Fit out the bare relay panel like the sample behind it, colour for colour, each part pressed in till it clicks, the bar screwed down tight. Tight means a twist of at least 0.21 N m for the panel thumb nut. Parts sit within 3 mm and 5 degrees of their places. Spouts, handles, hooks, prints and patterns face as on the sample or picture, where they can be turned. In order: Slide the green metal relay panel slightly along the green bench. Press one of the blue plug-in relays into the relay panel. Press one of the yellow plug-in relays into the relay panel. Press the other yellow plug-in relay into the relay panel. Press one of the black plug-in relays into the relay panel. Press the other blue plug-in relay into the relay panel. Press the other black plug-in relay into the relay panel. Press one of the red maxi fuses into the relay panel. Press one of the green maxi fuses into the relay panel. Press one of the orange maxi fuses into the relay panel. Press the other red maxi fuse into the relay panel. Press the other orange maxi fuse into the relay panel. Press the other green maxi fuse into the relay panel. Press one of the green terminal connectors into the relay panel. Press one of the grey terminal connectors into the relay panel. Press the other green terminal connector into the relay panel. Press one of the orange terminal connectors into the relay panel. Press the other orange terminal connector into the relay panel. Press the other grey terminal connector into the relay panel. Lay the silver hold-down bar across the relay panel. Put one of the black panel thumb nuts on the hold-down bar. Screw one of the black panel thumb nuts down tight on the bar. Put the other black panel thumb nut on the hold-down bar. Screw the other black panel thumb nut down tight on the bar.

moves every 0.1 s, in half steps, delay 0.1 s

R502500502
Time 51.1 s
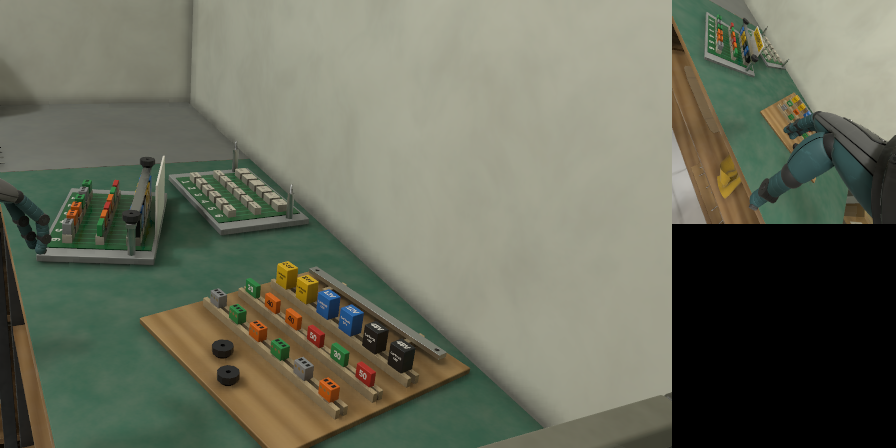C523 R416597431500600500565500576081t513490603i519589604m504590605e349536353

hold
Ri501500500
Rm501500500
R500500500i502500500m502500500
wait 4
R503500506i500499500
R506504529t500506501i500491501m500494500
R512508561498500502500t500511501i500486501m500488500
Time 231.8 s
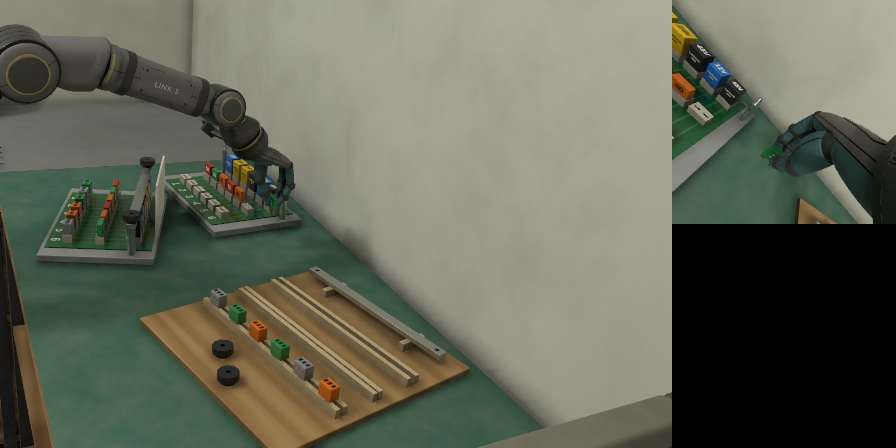C523 R481624568505600503584495553005t513531605i520548605m506548606e395560509

B500552500
B500541500
B500528500
B500514500
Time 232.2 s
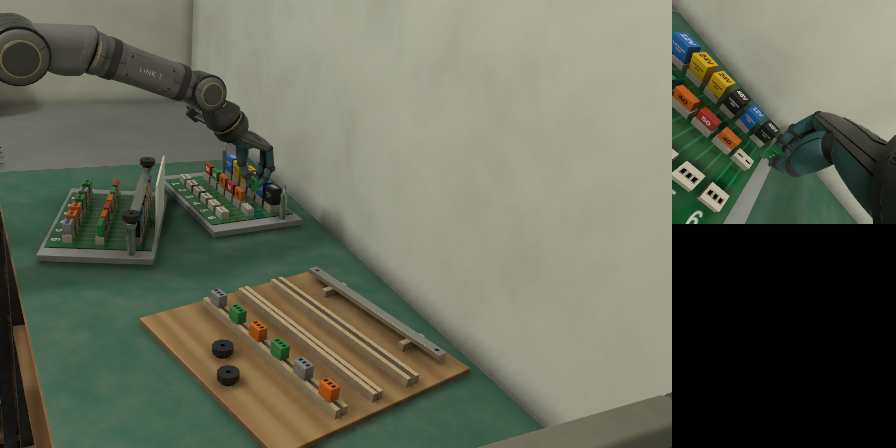C523 R472624586505600503584495553005t513531605i520548605m506548606e387560525

hold
hold
hold
hold
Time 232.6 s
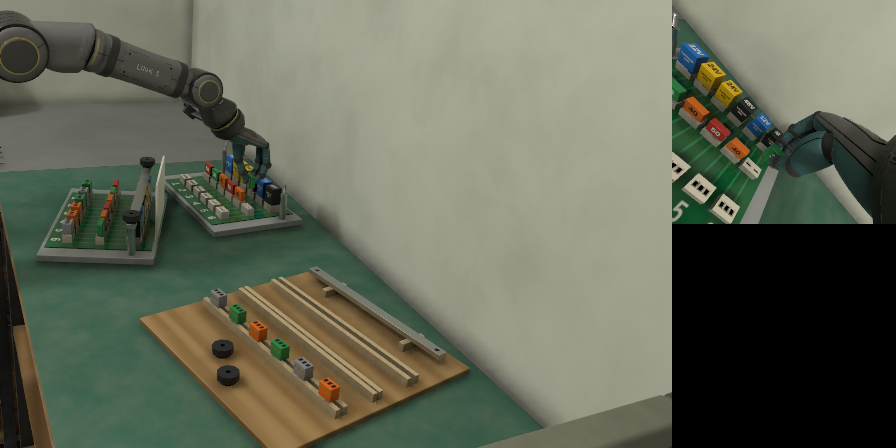C523 R472624587505600503584495553005t513531605i520548605m506548606e386560526

hold
hold
R498522498500490500500
R496542499502482500500
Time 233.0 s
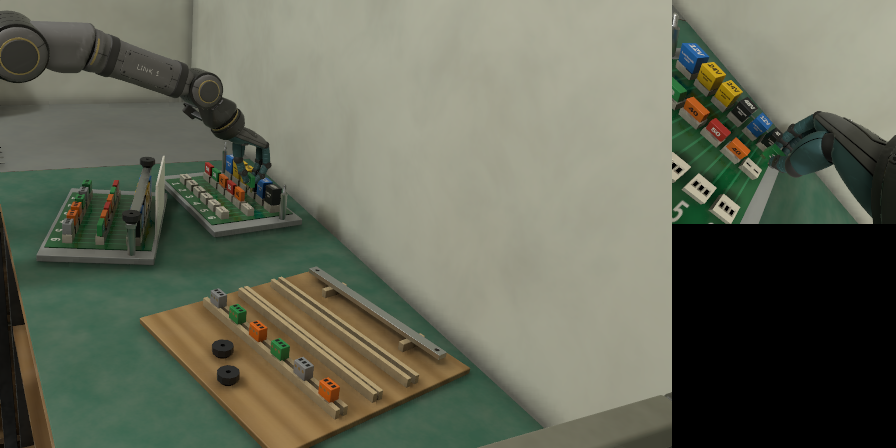C523 R471624587505600503584494554005t513531605i520548605m506548606e386560526

R496554499
R498548498502490500500
R498530500
Rt502512496i499495499
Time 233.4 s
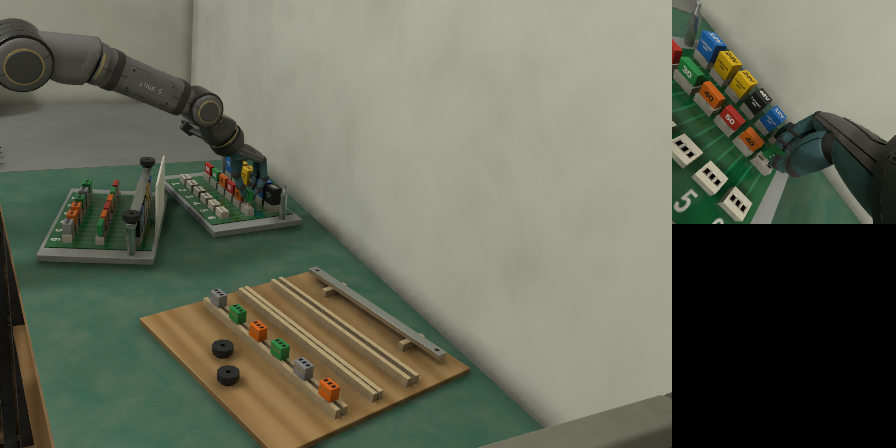C523 R471632587505600504579494560004t513531605i520548605m506547605e389563524

hold
hold
R500510500t503520491i498491496m499490495
R500516498t504530484i497486493m499485492
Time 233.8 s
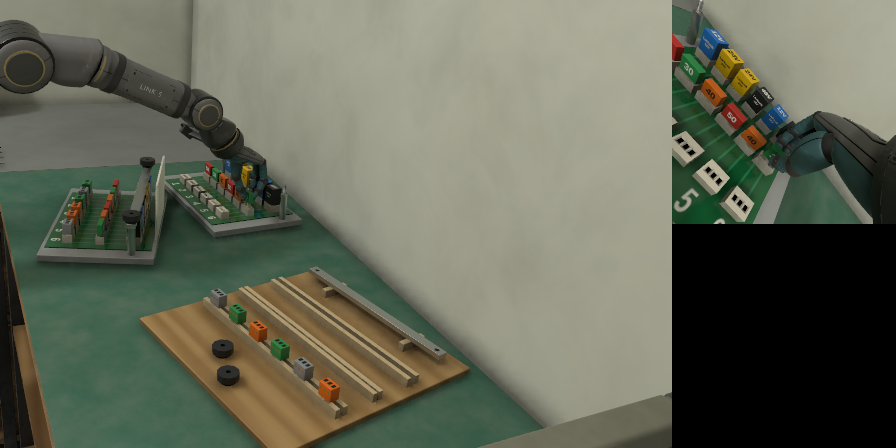C523 R471633587505600504579493561004t514531604i520548606m506547605e389563524

R500522498t505532482i497484492m498484491
R500528498
R500530500t505530483
R498534500
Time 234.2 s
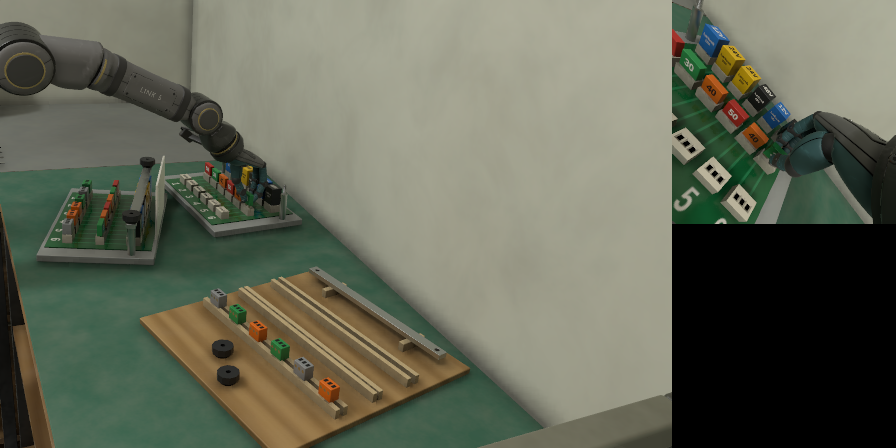C523 R471634587506600505579493560003t515533604i521548605m507547605e390564524

R498534500
R498530500
hold
hold
R496516503
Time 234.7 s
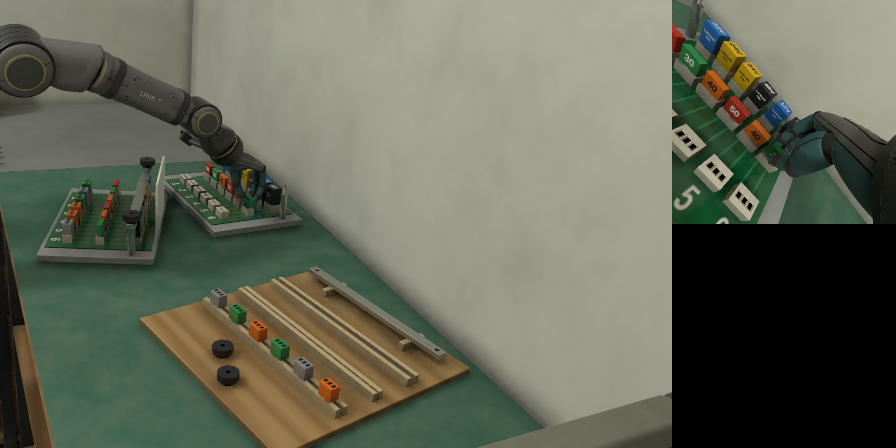C523 R471636587506600505579492560003t515532604i521548605m507547605e390564524

R496506503
R496500503
R496494503t502524489i496489496m497488494
R496496503t500509497i499496499m499496498
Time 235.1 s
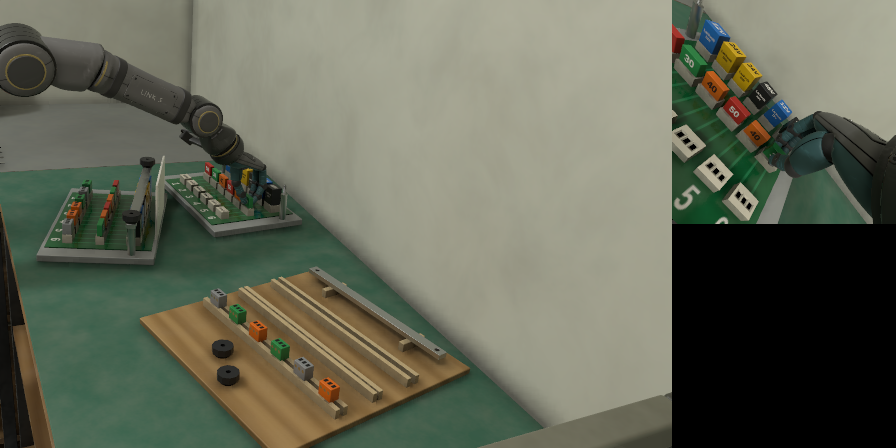C523 R471635587505600504579493560003t515532604i521548605m507547605e389564524

R498498502t500499500i501500500m500500499
R498498502i501501500m501501500
R498492500t501501500i500499500m500499500
R498466498t501501500i500500499m500499500
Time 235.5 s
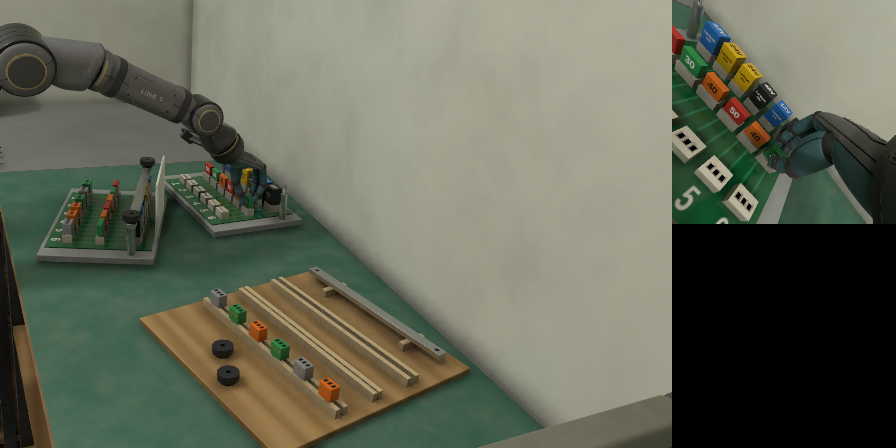C523 R471635587505600504579494561007t514530605i522550606m508549606e389564524

R500438488t501498499i500503499m500503499
R502418459t499490499i500510499m499511499
R506420426498500502500t498488499i499512500m499513499
R508442395t498491500i499507500m498509500
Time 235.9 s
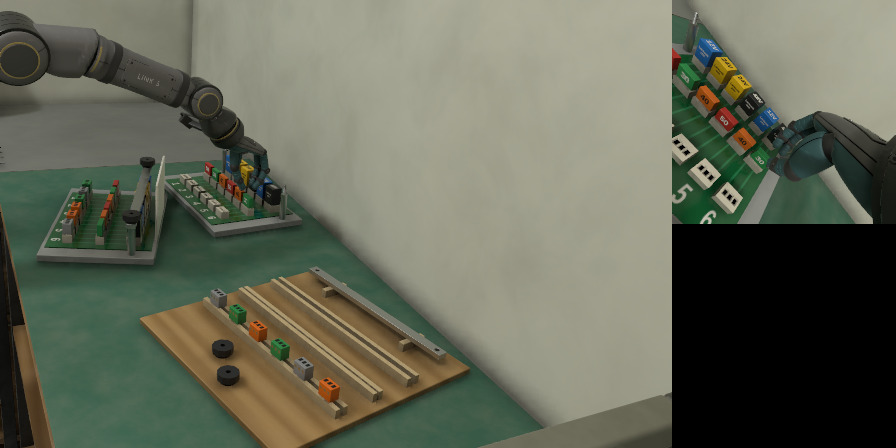C523 R471624582505600504579494561022t514523604i522558605m507557605e387557520

R509466376498498502500i499502501
R509488366t499499501m499500501
R510496364498498502500
R512500363498498502500
